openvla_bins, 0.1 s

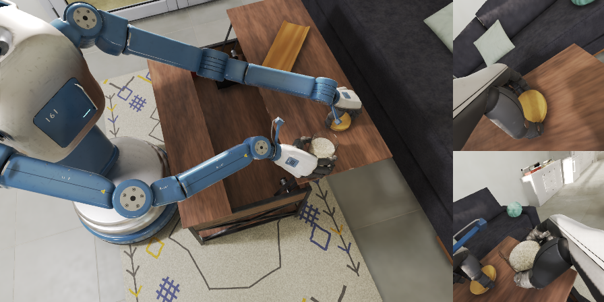R 351 -6 1187, 65 -25 71, 66 65 -38, 93, tips 22 14 177, 29 130 180, 6 127 178, -17 126 173, -39 130 154. L 485 -131 1332, 7 44 90, -93 35 -10, 90, tips 22 -10 177, 30 -121 178, 6 -123 178, -18 -116 173, -39 -118 155. Camera 1830, -7 -45 -89

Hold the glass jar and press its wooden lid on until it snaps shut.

128 128 128 128 128 128 146 128 128 128 128 128 128 128 128 128 128 129 128 128 128 128 128 127 126 128 128 128 141 128 128 128 128 128 128 128 128 128 128 128 128 128 128 128
